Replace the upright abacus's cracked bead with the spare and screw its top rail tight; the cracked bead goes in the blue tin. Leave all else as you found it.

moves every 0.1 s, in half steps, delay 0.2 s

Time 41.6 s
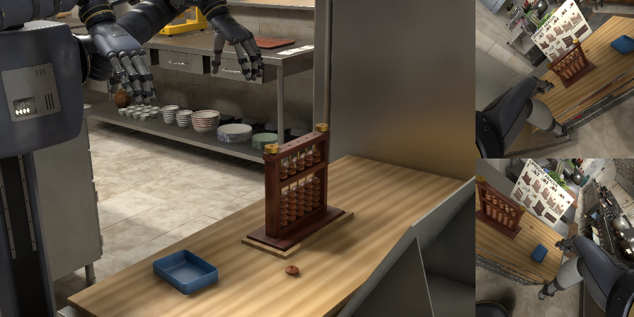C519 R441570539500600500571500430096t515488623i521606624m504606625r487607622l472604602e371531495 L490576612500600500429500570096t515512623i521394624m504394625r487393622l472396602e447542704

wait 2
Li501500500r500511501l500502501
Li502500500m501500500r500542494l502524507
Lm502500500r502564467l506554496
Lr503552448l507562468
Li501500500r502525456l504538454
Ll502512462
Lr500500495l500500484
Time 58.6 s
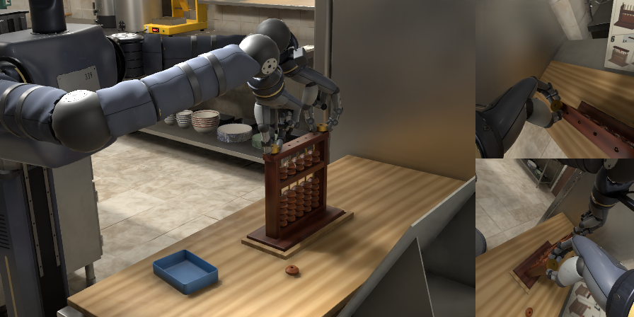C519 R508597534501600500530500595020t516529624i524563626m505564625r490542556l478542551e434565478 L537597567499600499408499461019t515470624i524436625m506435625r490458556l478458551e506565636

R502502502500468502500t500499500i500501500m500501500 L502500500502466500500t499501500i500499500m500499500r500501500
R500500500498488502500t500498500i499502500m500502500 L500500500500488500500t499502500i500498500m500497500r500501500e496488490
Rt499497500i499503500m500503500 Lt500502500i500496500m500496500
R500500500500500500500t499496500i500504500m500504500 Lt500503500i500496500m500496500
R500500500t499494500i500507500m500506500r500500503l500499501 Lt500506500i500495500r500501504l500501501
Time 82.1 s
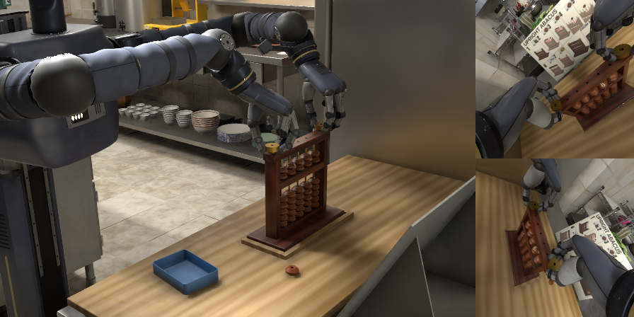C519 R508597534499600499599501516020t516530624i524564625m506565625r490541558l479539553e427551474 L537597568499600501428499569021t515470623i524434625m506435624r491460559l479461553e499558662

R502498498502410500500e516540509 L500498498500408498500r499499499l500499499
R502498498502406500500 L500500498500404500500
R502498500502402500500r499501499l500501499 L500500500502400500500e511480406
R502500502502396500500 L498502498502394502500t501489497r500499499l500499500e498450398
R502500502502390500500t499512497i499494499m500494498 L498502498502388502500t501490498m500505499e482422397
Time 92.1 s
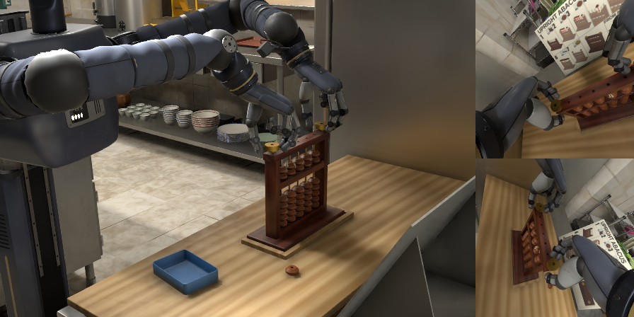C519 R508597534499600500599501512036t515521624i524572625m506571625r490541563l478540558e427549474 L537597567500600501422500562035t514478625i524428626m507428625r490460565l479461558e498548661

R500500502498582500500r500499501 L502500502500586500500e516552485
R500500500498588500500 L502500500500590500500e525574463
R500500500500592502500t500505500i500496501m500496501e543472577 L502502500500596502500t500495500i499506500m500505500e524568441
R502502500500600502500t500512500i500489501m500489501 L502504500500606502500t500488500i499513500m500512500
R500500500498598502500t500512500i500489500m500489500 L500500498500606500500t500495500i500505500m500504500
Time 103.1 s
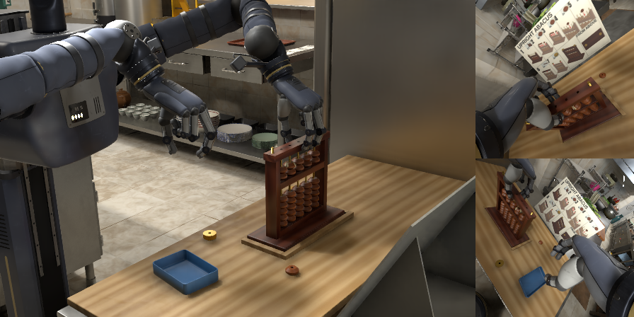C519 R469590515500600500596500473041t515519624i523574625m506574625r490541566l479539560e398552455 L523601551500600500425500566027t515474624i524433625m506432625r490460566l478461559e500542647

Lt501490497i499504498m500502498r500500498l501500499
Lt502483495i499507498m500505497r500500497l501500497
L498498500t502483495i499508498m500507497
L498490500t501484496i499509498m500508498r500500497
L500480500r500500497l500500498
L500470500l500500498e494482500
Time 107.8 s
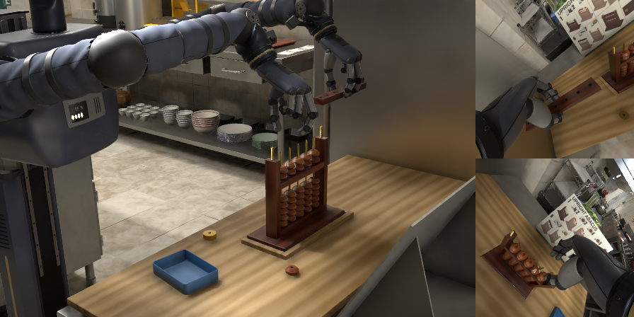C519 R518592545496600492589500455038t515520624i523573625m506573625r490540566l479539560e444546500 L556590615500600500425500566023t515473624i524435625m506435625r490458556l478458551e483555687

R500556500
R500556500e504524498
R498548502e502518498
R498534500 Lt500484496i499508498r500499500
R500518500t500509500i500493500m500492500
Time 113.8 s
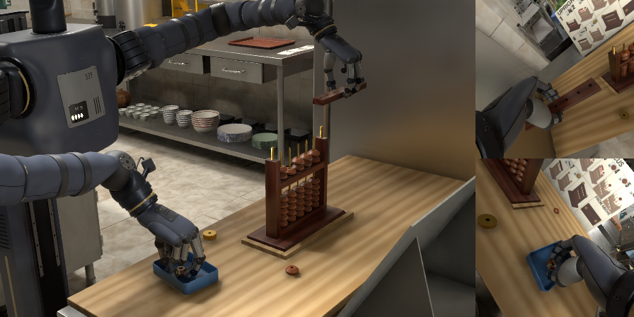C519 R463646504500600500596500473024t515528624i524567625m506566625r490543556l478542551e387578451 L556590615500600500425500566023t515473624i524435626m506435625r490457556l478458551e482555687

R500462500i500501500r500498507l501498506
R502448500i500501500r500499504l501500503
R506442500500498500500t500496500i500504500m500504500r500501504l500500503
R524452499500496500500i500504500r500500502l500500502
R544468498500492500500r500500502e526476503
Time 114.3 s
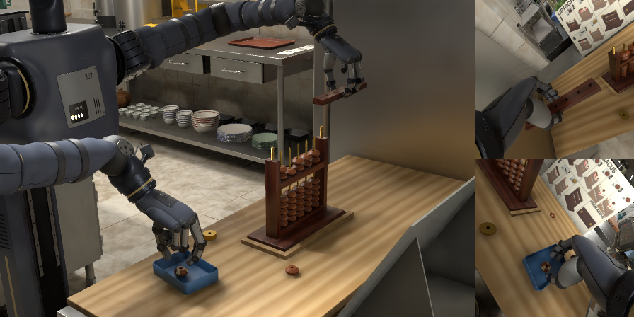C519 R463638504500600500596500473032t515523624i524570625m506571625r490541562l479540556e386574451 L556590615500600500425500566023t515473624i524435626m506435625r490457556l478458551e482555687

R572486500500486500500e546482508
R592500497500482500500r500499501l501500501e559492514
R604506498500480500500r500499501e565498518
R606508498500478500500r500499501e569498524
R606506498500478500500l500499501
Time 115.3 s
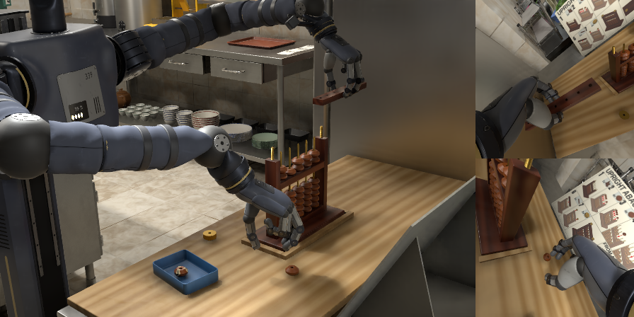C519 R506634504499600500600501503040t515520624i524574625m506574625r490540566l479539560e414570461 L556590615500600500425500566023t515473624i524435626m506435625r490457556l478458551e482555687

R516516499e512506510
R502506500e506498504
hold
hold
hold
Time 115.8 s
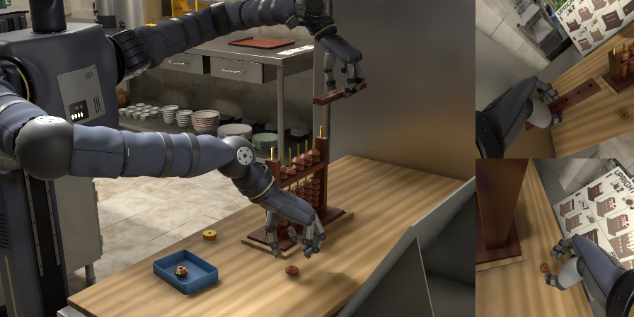C519 R516638504500600500600500508040t515520624i524574625m506574625r490540566l479539560e421573466 L556590615500600500425500566023t515473624i524435626m506435625r490457556l478458551e482554687

R500514498
R498528500
R498534500
R500530500
R500526500
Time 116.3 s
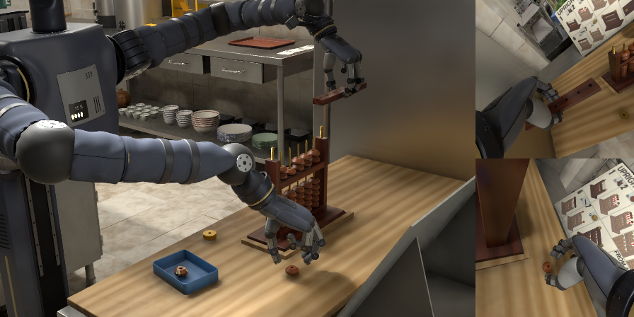C519 R515642504500600500600500508040t515520624i524574625m506574625r490540566l479539560e421574467 L556590615500600500425500566023t515473624i524435626m506435625r490457556l478458551e482554687

R498520500t500504500i500496500m500496500
R500510500t500512500i500489500m500488500
R500504500i500489500
Rt500511500i500489500m500489500
Rt501503499i500498499m500498499
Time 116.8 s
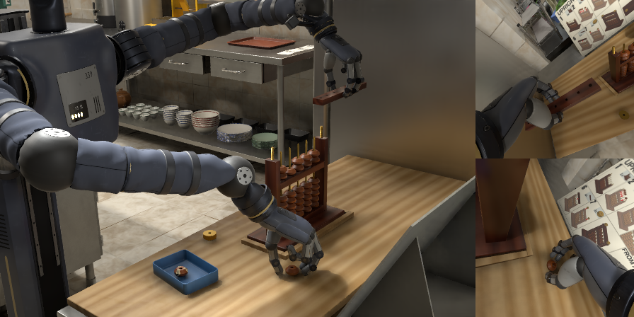C519 R515647504500600500600500508028t515525624i524567625m506567625r490540566l479539560e421578467 L556590615500600500425500566023t515473624i524435626m506435625r490457556l478458551e482554687

Rt501507498i499499499m500498498r500501498l500501498
Rt501512496i499498498m500496497r500500497l501500497
Rt501511497i499497499l501501497
R500500500i499496499r500500497l501501497
R500484500r500500497
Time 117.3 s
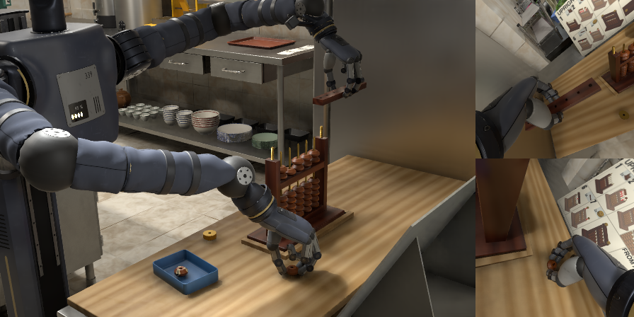C519 R515648504500600500600500508019t515530624i523563625m506564625r490540564l479539557e421578467 L556590615500600500425500566023t515473624i524435626m506435625r490457556l478458551e482554687

R500466500t500507499m500496499l500500498
R500454500t500506499i500497500r500500497l500500498
R498454500l500500498e500470496 Lt500485496
R498470500r500501497l500501498
Rl500501498
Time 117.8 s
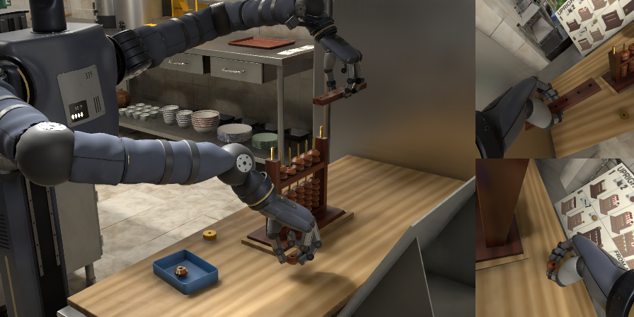C519 R515640504500600500600500508019t515529624i523563625m506564625r490540560l479540554e421575466 L556590615500600500425500566023t515473624i524435626m506435625r490457556l478458551e482554687

hold
Rr499501499l500501499
hold
hold
R496480502500502500500
R492456502500506500500
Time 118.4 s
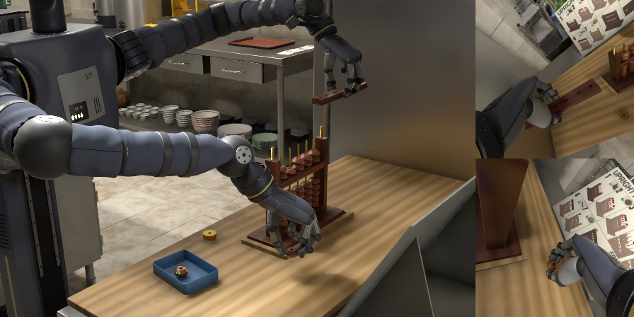C519 R515638504500600500600500508019t515529624i524563625m506564625r490542557l478542551e421572466 L556590615500600500425500566023t514473624i524435626m506435625r490457556l478458551e482555687

R488430508500510500500
R487414516500516500500 Lt502485496
R501404526500520500500e512446512
R517406535500522500500t500508498r500501499e529442527
R534410545500524500500t500507498
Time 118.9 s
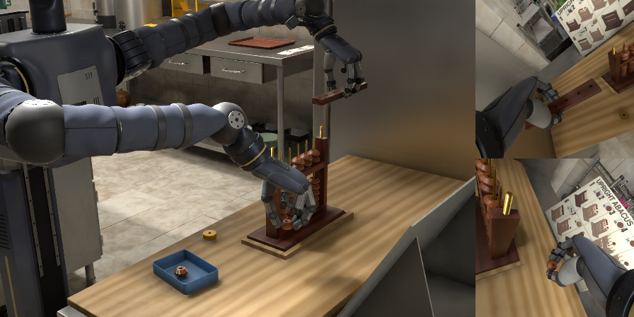C519 R513622506500600500600500498019t515529624i524563625m506564625r490542557l478542551e419566465 L556590615500600500425500566023t514473624i524435626m506435625r490457556l478458551e482555687

R540416551500528500500t500506498m500497499
R540424561500528502500
R534430571500526500500
R521438581500526500500e547454572
R505450588500524500500e538456571
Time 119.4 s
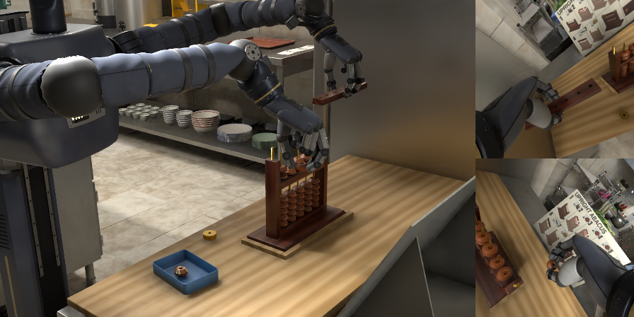C519 R522599520500600500597500474019t515529624i524563625m506564625r490542556l478542551e430552477 L556590615500600500425500566023t514473624i524435626m506435625r490457556l478458551e482555687

R487468588498520500500e530466563
R475486581498516500500t500507499m500496499e520478547
R474504557500510500500t500509498i500496498r500501500
R479516533m500495498
R488514512500502500500t501510498
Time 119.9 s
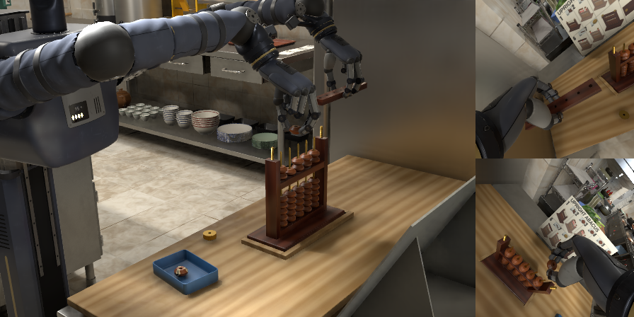C519 R520590543500600500590500456019t515529624i524563625m506564625r490542556l478542551e440542494 L556590615500600500425500566023t514473624i524435626m506435625r490457556l478458551e482555687

Rt501506499i499498500m500496499
hold
hold
hold
hold
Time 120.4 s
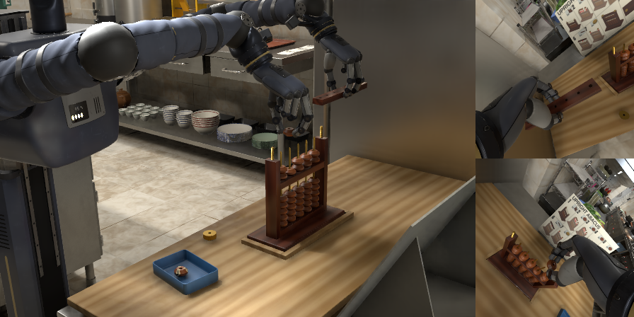C519 R518592545500600500589500455019t515529624i524563625m506564626r490543556l478542551e441543496 L556590615500600500425500566023t514473624i524435626m506435625r490457556l478458551e482555687

R500516500
R500530500
R500532500 Lt503485496
R500524500
R500518500
R500516500
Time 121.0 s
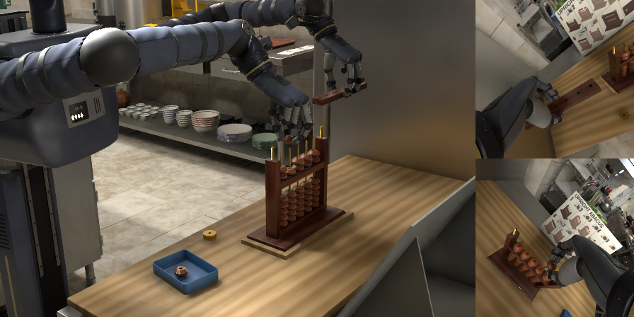C519 R518596545500600500589500455019t515529624i524563625m506564626r490543556l478542551e441545496 L556590615500600500425500566023t514473624i524435626m506435625r490457556l478458551e482555687

R500522500496500504500
R500530502492500510500
R502536502492500510500e513508522
R502538502494500506500
R500528500496500504500
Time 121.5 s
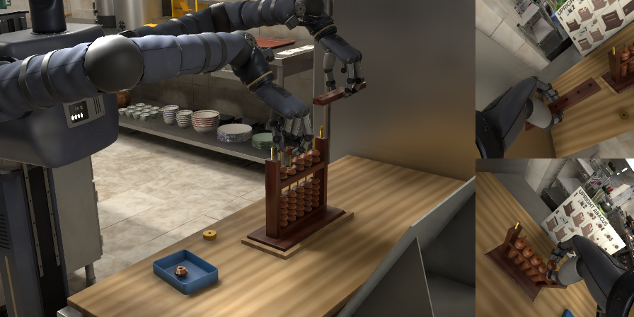C519 R518602545498600498589501455019t515529624i524563625m506564626r490543556l478542551e443548497 L556590615500600500425500566023t515473624i524435626m506435625r490457556l478458551e482555687

R498518498t500505499i500499500m500497499
R498510498t500501500m500499500
Rt500499500i500501500m500501500
R500502500t500498500i500502500m500502500
Rt500497500i500504500m500503500
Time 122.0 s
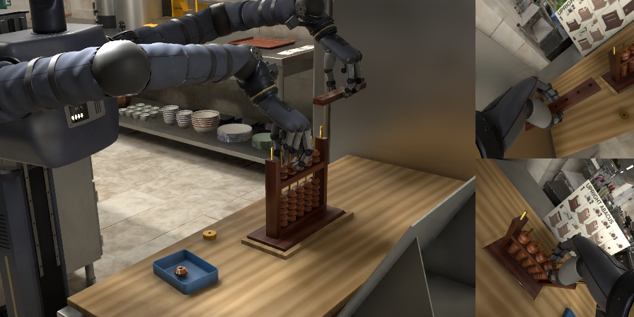C519 R518610545493600494589504455020t515529624i524563625m507564626r490543556l478542551e445551500 L556590615500600500425500566023t515473624i524435626m506435625r490457556l478458551e482555687

Rt500496500i500505500m500504500
R500496500t500493500i500508500m500507500r500498503l501498502
R498478500i500506500r500499503l500499503 Lt501485496i499509497
R498458500r500498507l501498506
R500444500t500499500r500500504l500499505
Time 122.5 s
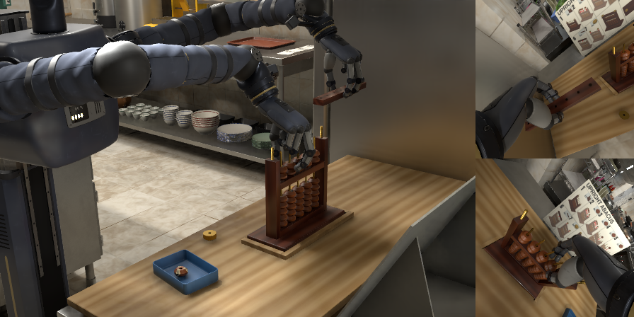C519 R518610545493600494589504455030t515524625i524569625m507569626r490543557l478541552e445551500 L556590615500600500425500566023t515473624i524435626m506435625r490457556l478458551e482555687

R498442500m500500499r500500504l500500503 L498496500
R492452500r500500502l500500502e490472498 L496482494
R484462499500498500500t500499500i500502500m500502500r500500502e488472492 L491466484
R464458499502496500500 L481460463
R442452502502494498500r500499501l500500501 L468468439
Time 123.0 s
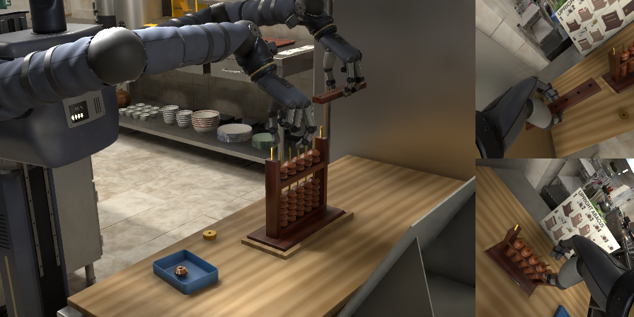C519 R517597546493600494589504455037t515521625i524573625m507573625r490541564l478540558e443544500 L556589615500600500425500566023t515473624i524436625m506435625r490457556l478458551e483554687

R426462509502490498500r500499501 L457482417
R418480515502488500500 L451494406
R417510519502488500500r500500501e471490463 L449502402500500502500
R419540519504486498500e477504465 L451502402
R424566515504484498500 L451494402
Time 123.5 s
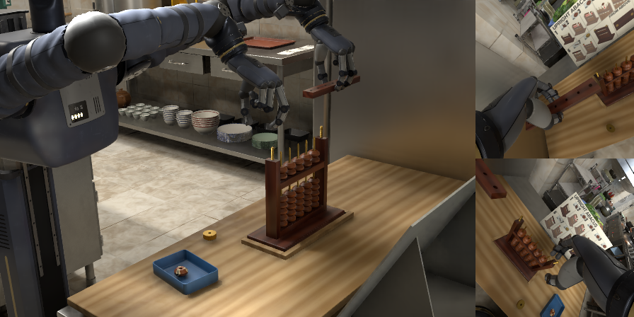C519 R502587547495600495592503462040t515520624i524574625m507575626r490540565l478540559e436538491 L547583597501600500425500566023t515473624i524436625m506435625r490457556l478458551e487549680

R432580506504482500500 L449486402e520460439
R444590498504482500500 L449484402e518456431
R454596492504484498500 L451484404500498500500e515460425
R463600483504484498500 L453490408e515468423
R471600477504484498500 L457498415e512476428
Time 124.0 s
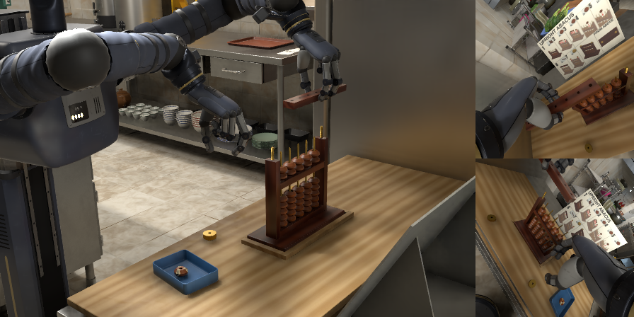C519 R483605550498600497597501476040t515520624i524574625m507575626r490540566l478540559e432544481 L534581570500600500424499566023t515473624i524436625m506435625r490457556l478458551e494539664

R477598473502488498500 L468510437e508486446
R483592473502490498500 L479518461
R491570482502492500500 L489512484
R498548490
R500524494e498512498 L500500502
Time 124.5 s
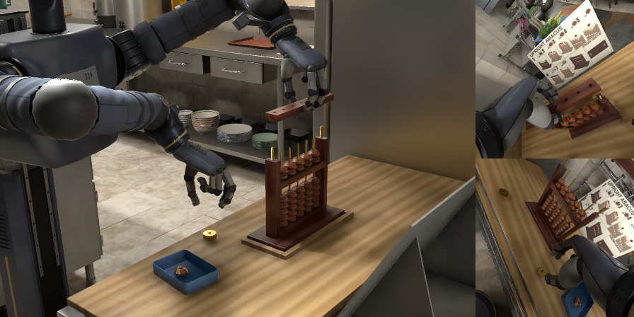C519 R476632543500600500599500489040t515520624i524575625m507575626r490540566l478540559e427561472 L524582550500600501424499565023t515473624i524436625m506435625r490457556l478458551e497534647

hold
R500500500
hold
hold
hold
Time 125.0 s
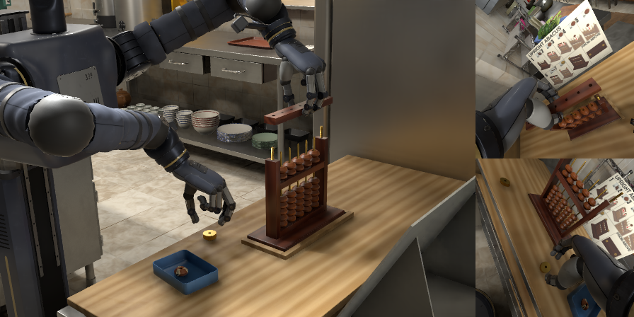C519 R475638542500600500600500490040t515520624i524574625m507575626r490540566l478540559e426565470 L524582550499600500424499565023t515473624i524436625m506435625r490457556l478458551e497534647

hold
L498516502498500498500
L494536504498498498500
L496548504498498498500
L498548502498498498500
L498538502e504508500
L498524500
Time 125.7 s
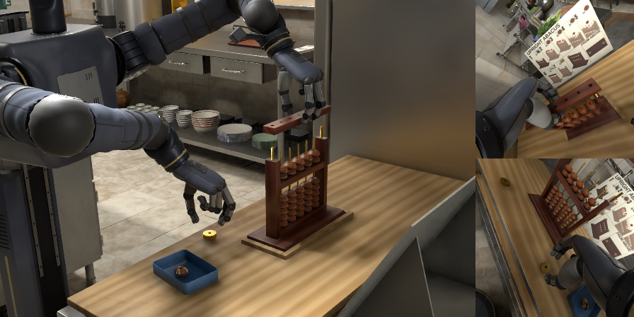C519 R475638542500600500600500490040t515520624i524574625m507575626r490540566l478540559e426565470 L523589550501600499423501564023t515473624i524436625m506435625r490457556l478458551e498537648

L498516500
L498514500
L500512500
L500510500
L500506500
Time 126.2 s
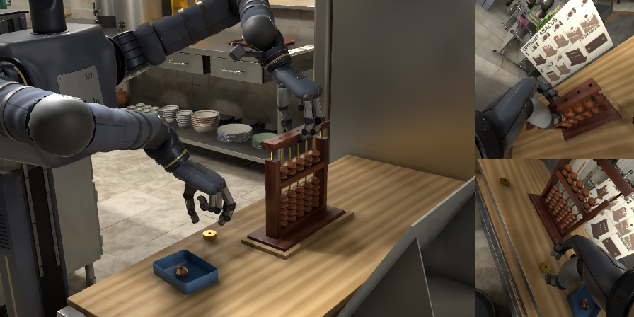C519 R475638542500600500600500490040t515520624i524574625m507575626r490540566l478540559e426565470 L523596551501600499423502564023t515473624i524436625m506435625r490457556l478458551e499539648

hold
hold
L500510500
L500518500
L500518500
